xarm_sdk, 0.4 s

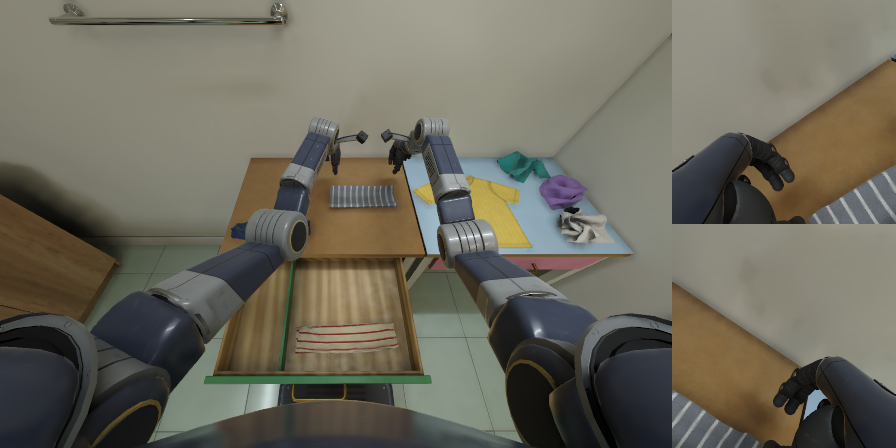R 743 -208 912, 0 9 -100, 100 0 0, 33, tips 15 23 124, 23 70 126, 6 71 126, -10 40 66, -21 39 60. L 741 3 910, 0 -7 -100, -100 0 0, 33, tips 15 -23 125, 24 -71 125, 6 -71 125, -10 -41 66, -22 -39 60. Base. Head 0 54. Camera 108 -1 1447, 58 0 -82, 0 -100 0
right.set_servo_cartesian([742.5, -207.5, 912.0, -179.9, -5.2, 90.1])
right.set_gripper_position(292)
right.move_thumb(14.7, 22.7, 124.1)
right.move_index(23.4, 70.4, 125.5)
right.move_middle(6.1, 71.1, 125.5)
right.move_ring(-9.7, 40.4, 66.1)
right.move_little(-21.1, 38.9, 59.6)
left.set_servo_cartesian([741.1, 2.6, 910.3, 180.0, -4.0, -89.7])
left.set_gripper_position(291)
left.move_thumb(15.1, -22.8, 124.7)
left.move_index(23.8, -70.9, 125.0)
left.move_middle(6.4, -70.5, 125.2)
left.move_ring(-9.9, -40.7, 65.5)
left.move_little(-21.6, -39.3, 59.6)
base.move(0.0, 0.0, 0.0)
head.move(0.1, 54.5)

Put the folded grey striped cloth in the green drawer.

right.set_servo_cartesian([742.7, -207.3, 874.0, -179.9, -5.2, 90.1])
right.set_gripper_position(291)
right.move_thumb(14.9, 22.9, 124.1)
right.move_middle(6.0, 70.4, 125.5)
right.move_ring(-9.7, 40.4, 66.2)
right.move_little(-20.9, 38.8, 59.6)
left.set_servo_cartesian([741.4, 3.0, 872.6, 179.9, -4.0, -89.7])
left.move_thumb(15.2, -22.8, 124.6)
left.move_ring(-9.9, -40.7, 65.6)
left.move_little(-21.1, -39.4, 59.3)
head.move(0.0, 54.5)
